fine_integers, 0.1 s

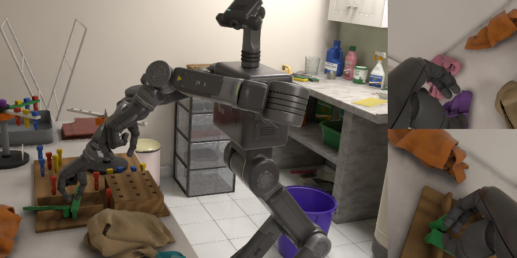R 603 54 889, 0 0 -100, 98 -20 0, 7, tips 16 37 123, 23 59 124, 6 59 124, -10 41 63, -22 39 57. L 498 312 1124, 0 0 -100, -100 0 0, 30, tips 15 -24 124, 23 -69 125, 6 -69 125, -10 -41 66, -21 -39 59. Base. Camera 684 1395 1542, -32 -90 -30, -95 32 4
60343,5416,88889,24311,19886,89,673,1582,3739,12269,2331,5928,12446,608,5896,12380,-1002,4084,6312,-2157,3933,5727,49848,31199,112383,22203,-22177,-31,3048,1523,-2385,12435,2337,-6918,12543,639,-6948,12507,-981,-4065,6561,-2099,-3940,5927,0,0,0

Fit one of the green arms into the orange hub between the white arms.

59921,2988,93731,24605,19562,17,640,1537,3590,12368,2330,5933,12495,604,5890,12378,-1009,4055,6342,-2106,3927,5752,49734,31226,112420,22208,-22179,-19,3062,1505,-2339,12466,2335,-6924,12541,556,-6900,12494,-982,-4056,6519,-2144,-3940,5867,-5,-7,4
